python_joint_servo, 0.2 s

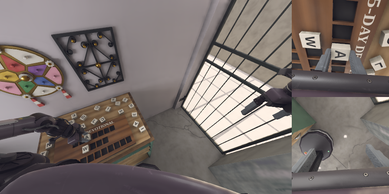R joints -5 132 3 110 -69 37 121, 402 -417 380, 0 0 -100, 0 -100 0, 110. L joints 35 101 -82 114 -34 0 44, 276 434 65, 12 -17 -98, 81 58 0, 39. Torso joints 799. Base. Camera 130 13 726, 64 10 -76, 16 -99 0
right.servo_j([-0.088, 2.303, 0.046, 1.928, -1.206, 0.650, 2.104])
right.gripper.move(0.110)
left.servo_j([0.604, 1.769, -1.435, 1.986, -0.595, 0.002, 0.775])
left.gripper.move(0.039)
torso.move(0.799)
base.move(0.000, 0.000, 0.000)

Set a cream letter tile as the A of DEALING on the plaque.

left.servo_j([0.596, 1.752, -1.442, 1.971, -0.580, -0.004, 0.771])
left.gripper.move(0.029)
